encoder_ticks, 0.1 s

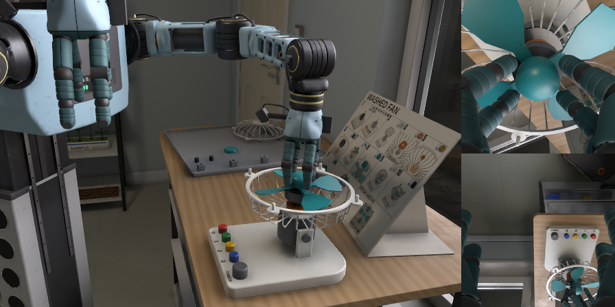R joints -15 111 45 121 -57 103 101, 342 -292 370, 0 0 -100, -57 82 0, 112, tips 19 -66 131, 19 66 131, -19 66 131, -19 -66 131. L joints 93 6 -95 58 -85 88 142, 559 20 181, -1 1 -100, -2 100 1, 35, tips 19 25 131, 19 -26 131, -19 -26 131, -19 26 131. Torso joints 735. Base. Camera 673 -687 483, -32 88 -34, 94 34 1
1883,3308,2562,3429,1403,3215,3199,112,19,-66,131,19,66,131,-19,66,131,-19,-66,131,3106,2120,963,2704,1083,3047,3667,35,19,25,131,19,-26,131,-19,-26,131,-19,26,131,735,0,0,2048

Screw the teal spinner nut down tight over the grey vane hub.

1883,3308,2562,3429,1403,3215,3199,112,19,-66,131,19,66,131,-19,66,131,-19,-66,131,3106,2120,963,2703,1084,3047,3697,35,19,26,131,19,-26,131,-19,-26,131,-19,27,130,735,0,0,2048
